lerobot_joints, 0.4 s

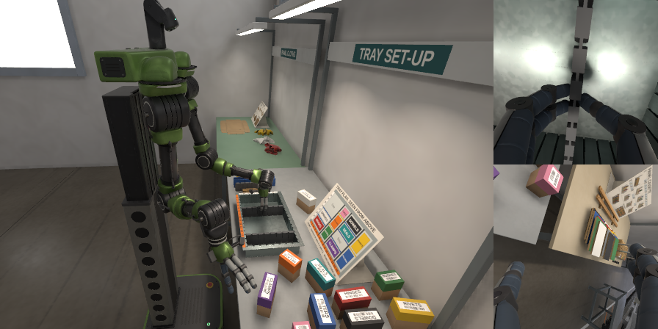R joints 56 -15 132 0 -106 1, 299 -546 1135, 42 -65 -63, 35 -53 77, 126, tips 0 -75 146, 12 74 147, -12 74 147. L joints -19 10 74 -34 -96 -70, 493 131 917, 0 -7 -100, -2 100 -7, 7, tips 0 11 144, 12 -13 146, -12 -13 146. Torso joints 842. Base. Camera 257 -1029 1791, 10 89 -45, 99 -10 2
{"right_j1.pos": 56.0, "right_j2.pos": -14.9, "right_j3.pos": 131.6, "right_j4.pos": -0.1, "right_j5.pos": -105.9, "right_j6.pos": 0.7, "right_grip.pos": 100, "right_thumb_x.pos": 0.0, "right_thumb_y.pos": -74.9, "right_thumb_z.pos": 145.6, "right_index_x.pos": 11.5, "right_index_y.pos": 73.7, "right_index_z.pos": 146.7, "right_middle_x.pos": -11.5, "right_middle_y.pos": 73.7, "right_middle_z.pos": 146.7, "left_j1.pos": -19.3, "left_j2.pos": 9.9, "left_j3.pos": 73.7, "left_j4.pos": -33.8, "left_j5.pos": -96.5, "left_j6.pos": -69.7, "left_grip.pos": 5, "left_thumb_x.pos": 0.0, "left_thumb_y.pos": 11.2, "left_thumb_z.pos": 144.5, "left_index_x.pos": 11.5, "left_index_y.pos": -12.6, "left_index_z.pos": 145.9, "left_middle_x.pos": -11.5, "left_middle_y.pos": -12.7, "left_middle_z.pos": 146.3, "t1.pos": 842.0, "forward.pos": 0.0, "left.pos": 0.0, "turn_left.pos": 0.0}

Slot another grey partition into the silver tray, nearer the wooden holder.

{"right_j1.pos": 55.9, "right_j2.pos": -14.9, "right_j3.pos": 131.6, "right_j4.pos": -0.1, "right_j5.pos": -105.9, "right_j6.pos": 0.8, "right_grip.pos": 100, "right_thumb_x.pos": 0.0, "right_thumb_y.pos": -74.8, "right_thumb_z.pos": 145.6, "right_index_x.pos": 11.5, "right_index_y.pos": 73.6, "right_index_z.pos": 146.8, "right_middle_x.pos": -11.5, "right_middle_y.pos": 73.6, "right_middle_z.pos": 146.8, "left_j1.pos": -19.3, "left_j2.pos": 9.9, "left_j3.pos": 73.2, "left_j4.pos": -33.7, "left_j5.pos": -96.1, "left_j6.pos": -69.6, "left_grip.pos": 11, "left_thumb_x.pos": 0.0, "left_thumb_y.pos": 15.3, "left_thumb_z.pos": 144.8, "left_index_x.pos": 11.5, "left_index_y.pos": -16.6, "left_index_z.pos": 146.3, "left_middle_x.pos": -11.5, "left_middle_y.pos": -16.7, "left_middle_z.pos": 146.7, "t1.pos": 842.0, "forward.pos": 0.1, "left.pos": 0.1, "turn_left.pos": 0.0}
